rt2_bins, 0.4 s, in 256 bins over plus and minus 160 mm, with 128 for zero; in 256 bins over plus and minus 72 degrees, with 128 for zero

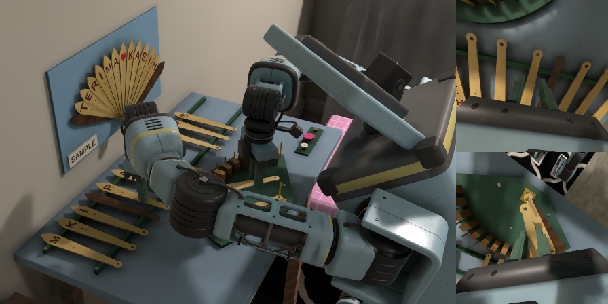R 409 40 892, 0 -1 -100, -70 71 -1, 18. L 646 145 843, 0 -1 -100, 0 100 -1, 30. Base. Camera 45 1042 1700, 33 -75 -57, -91 -42 3

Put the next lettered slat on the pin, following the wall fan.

0 126 131 128 128 128 128 228 128 128 128 128 128 128 186 128 128 128
